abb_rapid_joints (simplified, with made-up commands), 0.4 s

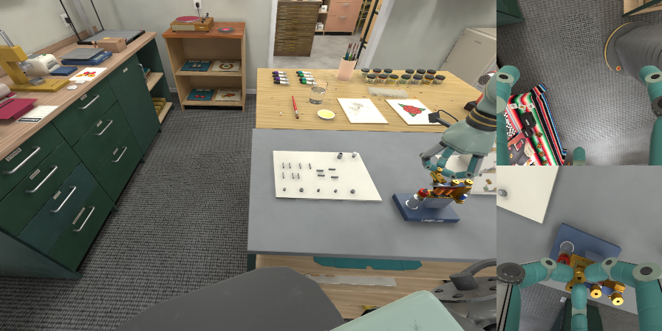R joints 18 103 -28 89 132 -97 139, 316 -641 148, 0 0 -100, -46 -89 0, 15, tips 0 -16 132, 14 7 133, -13 7 132. L joints 3 135 5 100 -79 109 -115, 336 443 398, 0 0 -100, 0 -100 0, 142, tips 0 82 147, 71 -41 147, -71 -41 147. Torso joints 408. Base. Head -18 45. Camera 101 -26 565, 67 -22 -71, -31 -95 0
T_ROB_R: MoveAbsJ [18.0,102.8,-28.3,88.9,131.8,-96.7,139.3], v10, fine, tool0;
T_ROB_R: g_MoveTo 15.0;
T_ROB_R: Set_thumb [0.0,-16.0,132.4];
T_ROB_R: Set_index [13.8,7.4,132.6];
T_ROB_R: Set_middle [-12.9,7.4,131.9];
T_ROB_L: MoveAbsJ [3.2,135.0,5.0,99.6,-79.3,109.2,-114.8], v10, fine, tool0;
T_ROB_L: g_MoveTo 142.1;
T_ROB_L: Set_thumb [0.0,82.0,146.6];
T_ROB_L: Set_index [71.1,-41.0,146.5];
T_ROB_L: Set_middle [-71.1,-41.1,146.5];
Set_torso [408.1];
Set_base [0.0,0.0,0.0];
Set_head [-18.1,45.0];

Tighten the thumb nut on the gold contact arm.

T_ROB_R: MoveAbsJ [27.2,99.8,-32.2,88.9,131.0,-103.2,89.0], v100, fine, tool0;
T_ROB_R: g_MoveTo 15.9;
T_ROB_R: Set_thumb [0.0,-15.8,132.3];
T_ROB_R: Set_index [14.2,8.4,132.6];
T_ROB_R: Set_middle [-13.4,7.9,131.9];
Set_base [0.1,0.1,0.0];
Set_head [-18.0,45.0];
